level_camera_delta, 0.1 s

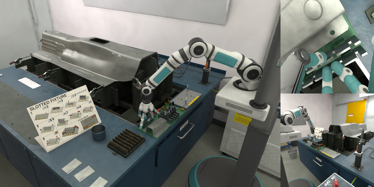R 43 935 1244, 0 100 0, -79 0 62, 13, tips 0 -15 146, 111 -36 131, 9 12 146, -9 12 147, -109 -35 133. Base. Camera 996, 0 50 87, 100 0 0

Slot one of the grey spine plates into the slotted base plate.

R499510500500500501501t500500500i503499496m500500500r500500500l498499498 B500500500
